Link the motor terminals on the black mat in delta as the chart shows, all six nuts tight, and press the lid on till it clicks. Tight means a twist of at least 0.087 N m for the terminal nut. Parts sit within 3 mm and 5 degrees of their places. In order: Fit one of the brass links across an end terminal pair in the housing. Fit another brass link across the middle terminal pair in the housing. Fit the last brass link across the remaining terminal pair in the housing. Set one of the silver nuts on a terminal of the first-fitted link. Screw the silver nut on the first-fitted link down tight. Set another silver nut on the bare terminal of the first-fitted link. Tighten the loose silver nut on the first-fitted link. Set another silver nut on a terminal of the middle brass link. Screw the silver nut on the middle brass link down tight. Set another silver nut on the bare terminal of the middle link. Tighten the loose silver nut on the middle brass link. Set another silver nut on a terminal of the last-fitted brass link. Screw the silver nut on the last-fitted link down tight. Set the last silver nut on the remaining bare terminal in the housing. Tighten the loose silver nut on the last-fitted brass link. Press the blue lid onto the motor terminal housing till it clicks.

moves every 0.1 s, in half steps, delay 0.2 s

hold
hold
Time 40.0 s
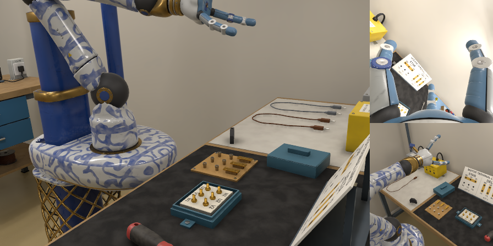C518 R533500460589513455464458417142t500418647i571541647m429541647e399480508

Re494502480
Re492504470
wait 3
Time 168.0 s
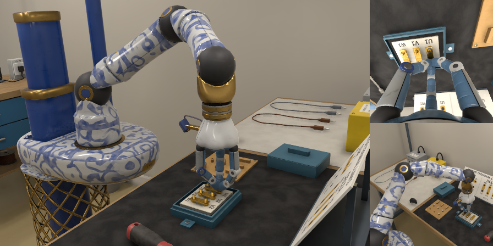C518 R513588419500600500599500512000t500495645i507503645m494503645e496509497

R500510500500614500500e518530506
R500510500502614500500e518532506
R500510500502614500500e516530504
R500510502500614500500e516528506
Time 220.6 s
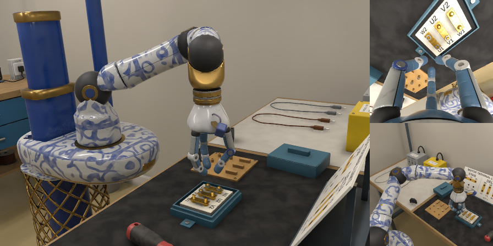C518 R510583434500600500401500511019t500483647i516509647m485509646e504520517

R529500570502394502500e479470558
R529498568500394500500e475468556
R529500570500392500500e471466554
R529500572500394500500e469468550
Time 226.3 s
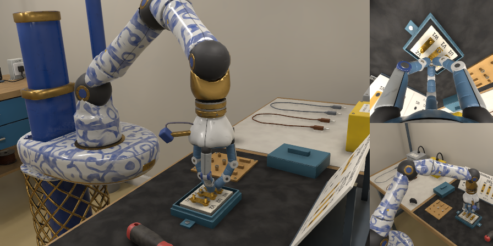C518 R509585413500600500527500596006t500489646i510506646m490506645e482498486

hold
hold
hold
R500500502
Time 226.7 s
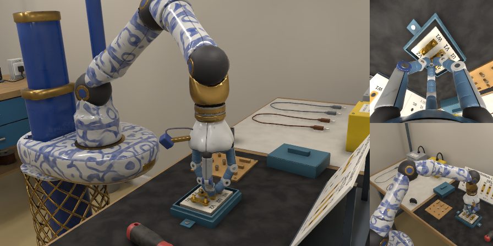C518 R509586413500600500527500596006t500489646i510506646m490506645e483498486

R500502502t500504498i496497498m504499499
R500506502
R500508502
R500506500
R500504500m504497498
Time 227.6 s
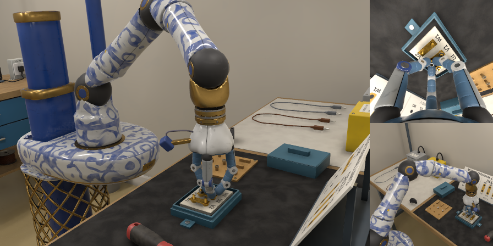C518 R509588413500600500527500596006t500490646i510505646m490506646e483498486

hold
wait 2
Rt500502499i498499499m502499499
Rt500501500i499500500m501500500
Rt500499500i501500500m499500500
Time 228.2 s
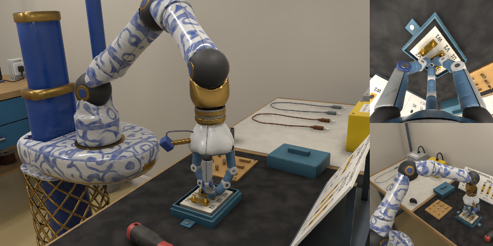C518 R509588413500600500527500596006t500490646i510506646m490506646e483498485

Rt500498500i502501500m498501500
Rt500498500i503501500
Rt500498500m498501500
Ri502501500m499501500
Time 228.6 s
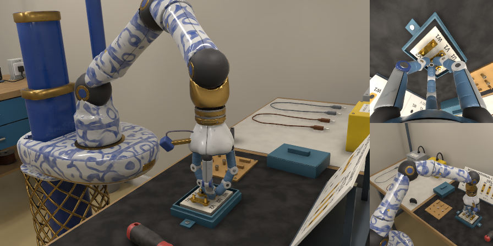C518 R509588413500600500527500596010t500488646i511506646m488507646e483498485

hold
R500498500
R500492502
R500490502t500499500
hold
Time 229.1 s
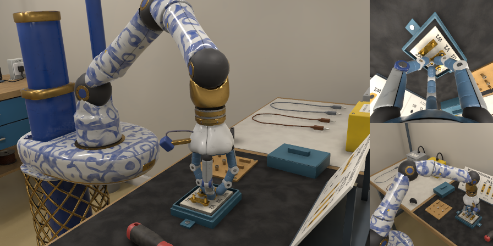C518 R509587413500600500527500596013t500486646i513507646m487508646e483498486

R500498500t500499500i500501501m499500500
Rt500499500
hold
R500498500500498500500t500504500i496497500m504497500
R498498500500494500500
R498500500500492500500t500504500i495497500
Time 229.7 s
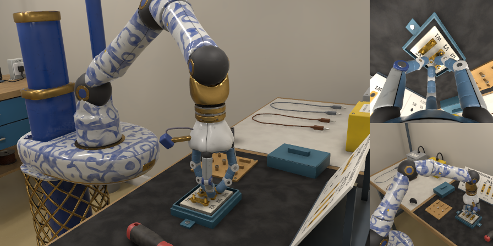C518 R509587413500600500527500596015t500485646i513508647m487508646e482498486

R500504500t500504500i495497500m504497500
R500504500500508500500t500504500i495497500m504498500
R500506500500524500500t500500499i498499499m501500500
R500508500500550500500t500503498i494497496m505498497e516514506
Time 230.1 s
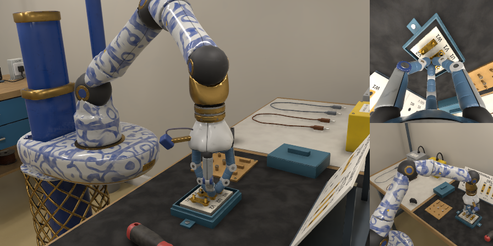C518 R509587413500600500523500597005t500490646i509505647m491505647e482498486

R500508500500584500500t500504497i492496494m507496495e524520510
R500506500500606500500i492496495e526522512
R500506500500614500500i493497497
R500508500500616500500t500503499i494497497e526524510
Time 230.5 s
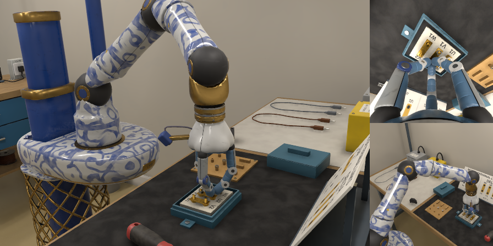C518 R509587413500600500555500584002t500491646i508504646m492505646e485499487

R500508500500616500500t500504499i493497497m506496497e528526510
R500508500500616500500t500505498i492496496m507495496e526528510
R500508500500616498500t500506497i491495495m508494495e524528508
R500508500500616498500e524530508
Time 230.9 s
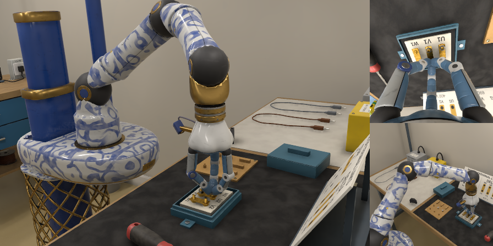C518 R509587413500600500600500507000t500492645i506503645m493505645e491505490

R500508500502614500500e522528506
R500508500502614500500e522528506
R498508500500616500500i491495495e520528506
R498508502500616500500m508495495e520530508
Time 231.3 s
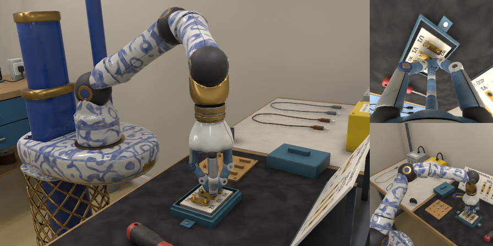C518 R509587413500600500573500432000t500493645i506503645m494504645e495510492

R498508502500616500500e518528506
R500508502502616500500e518528504
R500508502502616500500e516530504
R500508502500616500500e516528504
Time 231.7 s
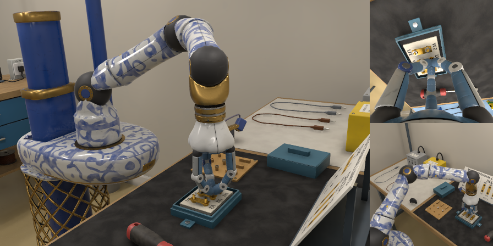C518 R509587413500600499500499400000t500493645i506504645m494504645e498515493

R500508502500616500500e514528504
R500510502500616500500e514528504
R500510502500614500500e512526502
R500510502502614500500e510524502
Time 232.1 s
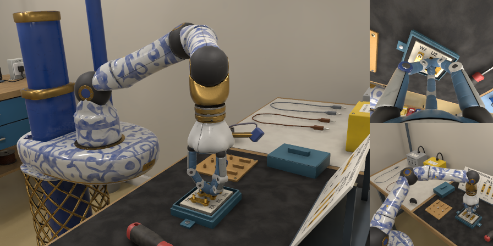C518 R509587413500600500426500432000t500493645i506503645m494503645e501520494

R500510502502616500500e510526500
R502510502500616500500e512528502
R502510502500616500500e510526502
R502510502500616500500e508522502
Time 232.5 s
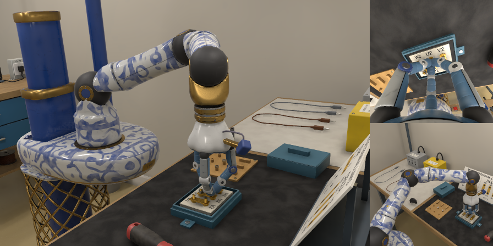C518 R509587413500600500400500497000t500493645i506503645m494503645e502523494

R502510502500614500500e508524500
R502510502500590500500e508522500
R502510500502548500500
hold
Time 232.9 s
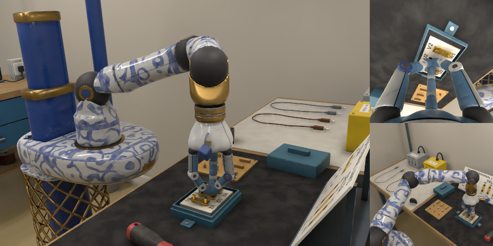C518 R509587413500600499437500577000t500493645i506503645m494503645e504528494

hold
R502510502500500500500
hold
hold
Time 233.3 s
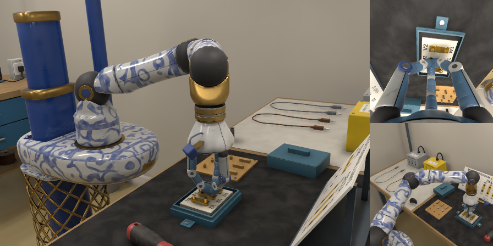C518 R509587413500600500447500585000t500493644i506503645m494503645e504529494

R502506500t500504498i492496495m507496496
R502502500500498500500t500499500i498499498m502500499
R502500500500488500500t500494502i505503501m495503501
R500500502500472500500t500492502i507504502m493504502
R500500500502438500500t500492502
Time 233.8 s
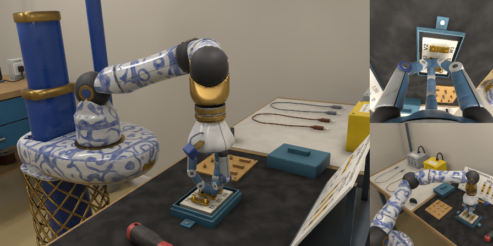C518 R509587413500600500444500583001t500491645i507504645m493504645e504528494

R500498500500406500500t500496501e496486498
R500498500500390500500t500499500i502501500
R500500502500386500500e494484502
R500500500500386500500
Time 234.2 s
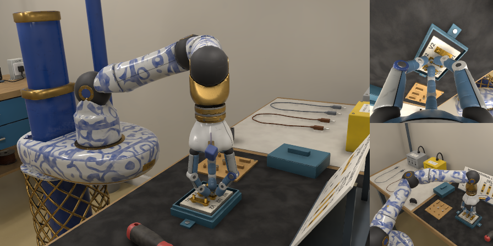C518 R509587413500600500407500538014t500484647i513507647m487507647e503525494

R500500500500386500500e492480498
R500498500500386500500
R500500500500386500500e490478498
R498500500500388500500
